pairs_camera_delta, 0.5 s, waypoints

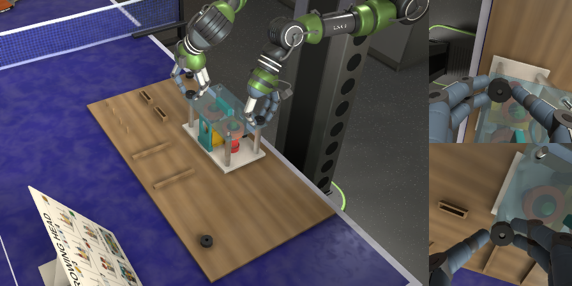R -69 -148 1306, -2 75 66, 88 33 -34, 26, tips 0 -22 145, 12 20 146, -12 21 147. L 121 -67 1221, -1 75 66, -74 44 -51, 26, tips 0 22 145, 12 -22 146, -12 -21 146. Base. Camera 901, 2 -75 -66

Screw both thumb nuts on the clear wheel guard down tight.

R: position x=+0 y=+1 z=-1 rotation rx=+1.5 ry=-44.6 rz=-39.5 grip=+8 thumb thumb_x=+0 thumb_y=-4 thumb_z=+0 index index_x=+0 index_y=+3 index_z=+0 middle middle_x=+0 middle_y=+3 middle_z=-1 | L: position x=+1 y=+1 z=-1 rotation rx=+1.2 ry=-46.1 rz=-40.0 grip=+4 thumb thumb_x=+0 thumb_y=+2 thumb_z=+0 index index_x=+0 index_y=-2 index_z=+0 middle middle_x=+0 middle_y=-3 middle_z=+0 | base forward=+0 left=+0 turn_left=+0.0
